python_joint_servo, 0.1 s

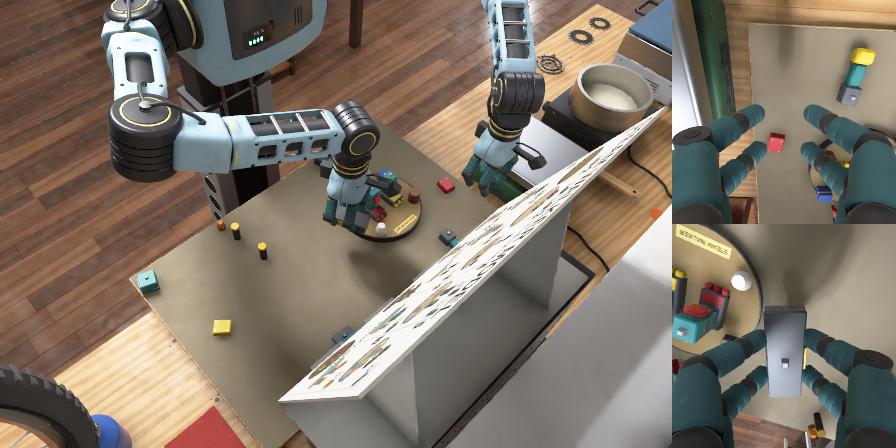R joints 98 33 -107 107 -87 76 -43, 433 -91 982, 0 0 -100, 43 -90 0, 25, tips 18 -20 130, 19 22 131, -19 21 131, -19 -20 131. L joints 94 32 -104 78 -84 79 -44, 553 170 986, 0 0 -100, 3 -100 0, 31, tips 19 24 131, 19 -24 131, -19 -23 131, -19 23 131. Torso joints 763. Base. Camera 853 -526 1796, -42 40 -81, 67 74 2
right.servo_j([1.713, 0.579, -1.875, 1.868, -1.527, 1.322, -0.750])
right.gripper.move(0.025)
right.move_thumb(0.018, -0.020, 0.130)
right.move_index(0.019, 0.022, 0.131)
right.move_middle(-0.019, 0.021, 0.131)
right.move_ring(-0.019, -0.020, 0.131)
left.servo_j([1.640, 0.564, -1.813, 1.355, -1.469, 1.382, -0.763])
left.gripper.move(0.031)
left.move_thumb(0.019, 0.024, 0.131)
left.move_index(0.019, -0.024, 0.131)
left.move_middle(-0.019, -0.023, 0.131)
left.move_ring(-0.019, 0.023, 0.131)
torso.move(0.763)
base.move(0.000, 0.000, 0.000)

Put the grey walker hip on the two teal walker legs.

right.servo_j([1.712, 0.456, -1.838, 1.827, -1.504, 1.342, -1.069])
right.gripper.move(0.010)
right.move_thumb(0.019, 0.006, 0.118)
right.move_index(0.019, -0.018, 0.108)
right.move_middle(-0.019, -0.017, 0.109)
right.move_ring(-0.019, 0.017, 0.109)
left.servo_j([1.635, 0.564, -1.814, 1.354, -1.471, 1.377, -0.763])
left.move_index(0.019, -0.023, 0.131)
torso.move(0.766)
